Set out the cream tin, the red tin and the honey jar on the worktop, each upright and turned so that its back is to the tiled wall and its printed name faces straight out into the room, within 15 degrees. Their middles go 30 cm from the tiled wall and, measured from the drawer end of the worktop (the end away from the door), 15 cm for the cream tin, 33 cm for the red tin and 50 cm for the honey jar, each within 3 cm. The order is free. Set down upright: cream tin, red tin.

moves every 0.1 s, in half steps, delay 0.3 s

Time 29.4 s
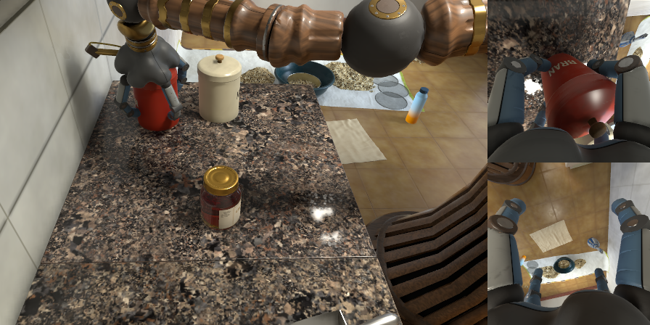C542 R581570561490600502442493581195t500390679i609500679m500609679r391500679e578504457 L456620435500593536431474568098t500560678i558500678m500442678r443499678e553548369

L511460491500476500500
L513462487502468500500e507510452
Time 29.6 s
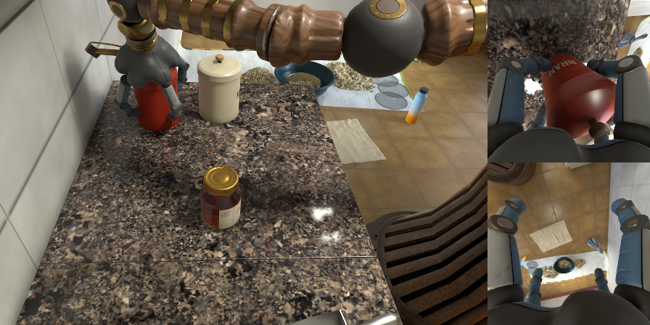C542 R581571562490600502442493581195t500390679i609500679m500609679r391500679e578504457 L456618435499594535430474567098t500560678i558500678m500442678r443499678e553547367

L515464483502464500500e509514450
L517470479500464500500
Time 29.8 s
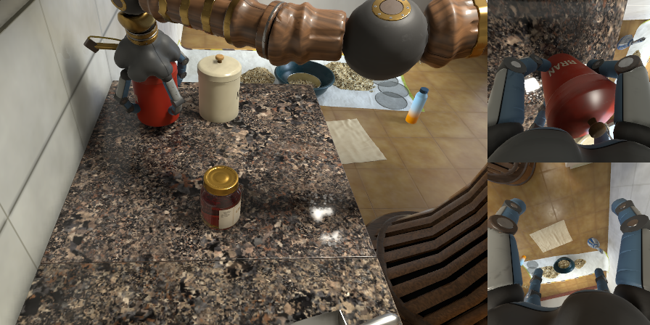C542 R581570562490600502442493581195t500390679i609500679m500609679r391500679e578504457 L456615434497594535426475562098t500560678i558500678m500442678r443499678e553547361

L517474479500464500500
L519478477500464500500
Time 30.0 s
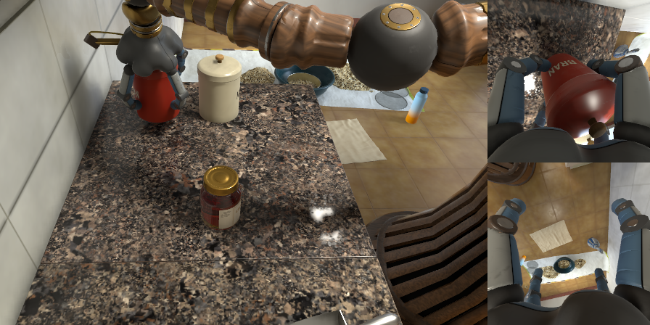C542 R581570561490600502442493581195t500390679i609500679m500609679r391500679e578504457 L457611433492593535419474552098t500560678i558500678m500442678r443499678e555549354

L519480475502462500500
L519484475502462498500
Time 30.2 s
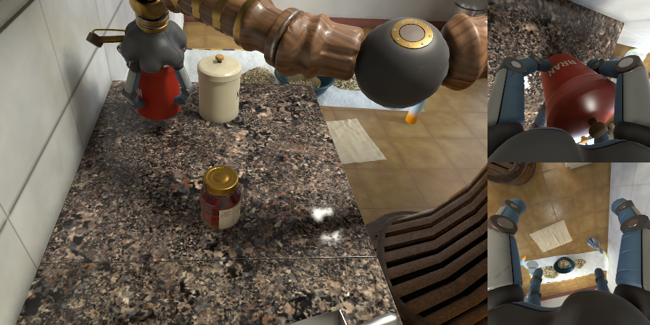C542 R581570561490600502442493581195t500390679i609500679m500609679r391500679e578504457 L459608430487594533412474540098t500560678i558500678m500442678r443499678e556550348

L519488475500464498500
L517488475500464500500
